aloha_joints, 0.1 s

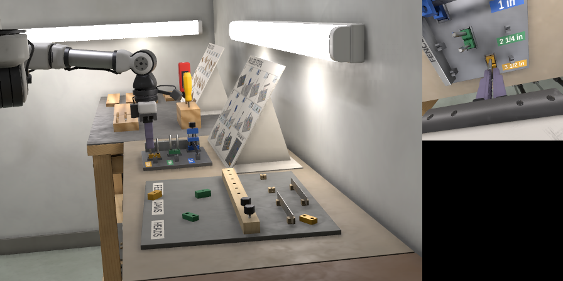R joints -103 96 94 115 86 83 -11, 551 320 58, 1 0 -100, 0 -100 0, 5. Torso joints 620. Base. Camera 511 -1314 404, 12 97 -21, 99 -14 -5
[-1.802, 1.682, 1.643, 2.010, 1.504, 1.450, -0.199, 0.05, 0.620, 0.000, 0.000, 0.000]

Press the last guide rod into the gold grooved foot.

[-1.800, 1.684, 1.643, 2.008, 1.498, 1.454, -0.197, 0.14, 0.620, 0.000, 0.000, 0.000]
